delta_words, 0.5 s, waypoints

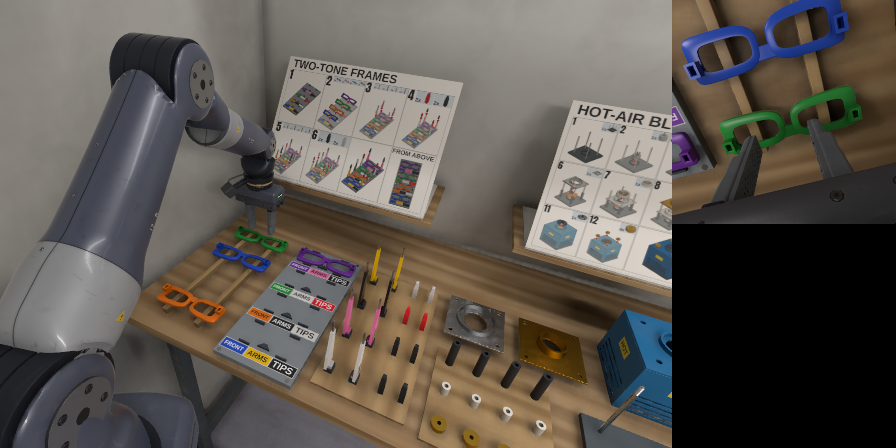R -152 511 740, 0 100 1, -92 0 40, 46. Camera 568, 4 55 83, 100 -8 0

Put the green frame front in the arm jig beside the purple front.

R left 4 down 15 away 2 tipaway 0
